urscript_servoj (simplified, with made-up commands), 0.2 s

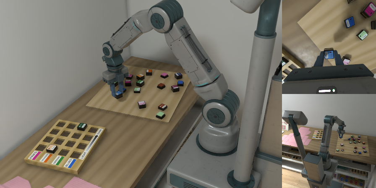R joints -2 30 -11 102 6 49 9, 566 -54 85, 0 -1 -100, -34 -94 1, 32. Torso joints 506. Base. Camera -219 945 877, 46 -70 -54, -85 -52 -5
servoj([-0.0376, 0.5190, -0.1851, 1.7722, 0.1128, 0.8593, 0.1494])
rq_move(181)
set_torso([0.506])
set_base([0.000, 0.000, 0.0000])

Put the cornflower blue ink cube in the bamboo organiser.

servoj([-0.0686, 0.4932, -0.1001, 1.8094, 0.0557, 0.8387, -0.0312])
rq_move(208)
set_base([0.000, 0.000, -0.0001])
